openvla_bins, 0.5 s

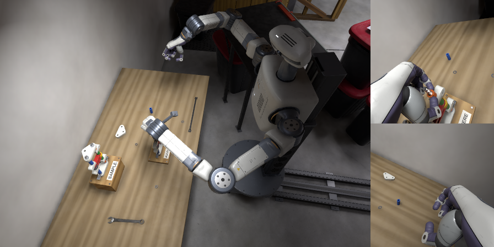R -65 -337 1288, -5 79 62, -99 -13 9, 15, tips 18 25 107, 17 68 108, 7 43 74, -10 40 66, -21 39 59. L -141 28 1183, 15 41 90, 65 65 -40, 6, tips 17 -29 107, 18 -56 109, 6 -45 66, -10 -42 59, -22 -41 53. Base. Camera 1157, -4 -56 -83

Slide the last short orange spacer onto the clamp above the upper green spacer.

128 128 128 128 128 128 41 128 128 128 128 128 128 128 128 128 128 128 128 128 128 128 128 129 129 128 128 128 10 128 129 129 128 125 130 128 128 128 128 128 128 128 128 128 128 128 128
